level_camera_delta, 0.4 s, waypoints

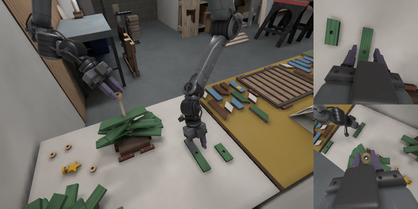R -177 351 425, 62 72 -31, -44 0 -90, 30. L 159 629 331, 19 87 -46, -92 0 -39, 52. Base. Camera 696, -4 70 71, 100 6 0

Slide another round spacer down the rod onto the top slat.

R500511500500500500470 L500500500 B500500500
